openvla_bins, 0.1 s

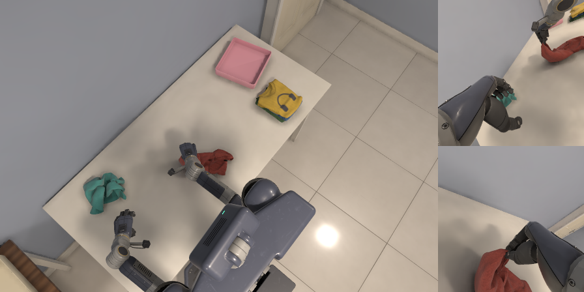R -171 37 1723, -10 15 98, -27 -96 11, 0, tips 12 38 126, 17 52 126, 4 50 125, -13 47 122, -28 49 110. L -374 339 1503, 1 20 98, 15 97 -20, 57, tips 15 -11 124, 21 -83 125, 4 -83 125, -13 -84 121, -28 -85 109. Base. Camera 1747, 2 -41 -91

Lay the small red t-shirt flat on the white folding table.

117 134 137 124 129 127 0 128 128 128 128 128 128 128 128 128 128 128 128 128 128 128 128 128 130 128 127 131 152 128 128 128 128 128 128 128 128 128 128 128 128 128 128 128 128 128 128
